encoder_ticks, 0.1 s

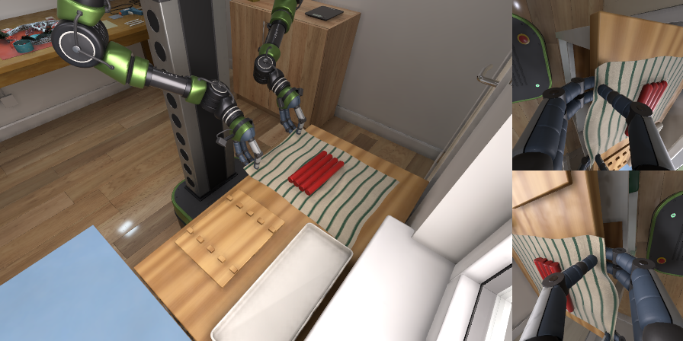R joints -56 -33 97 -82 -52 -73, 314 -127 18, 47 -1 -88, -88 2 -47, 3, tips 0 -9 145, 12 11 146, -12 11 146. L joints -64 -32 97 -79 -57 -73, 303 99 18, 47 -2 -88, 88 -2 47, 0, tips 0 8 145, 12 -9 147, -12 -9 147. Torso joints 718. Base. Camera 733 -570 626, -47 51 -72, 72 69 2
1410,1671,3153,1117,1455,1213,3,0,-9,145,12,11,146,-12,11,146,1316,1687,3150,1152,1398,1213,0,0,8,145,12,-9,147,-12,-9,147,718,0,0,2048

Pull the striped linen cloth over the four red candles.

1466,1664,3197,1163,1504,1134,0,0,-5,145,12,7,146,-12,6,146,1375,1677,3197,1192,1448,1137,0,0,4,145,12,-4,147,-12,-4,147,718,0,0,2048
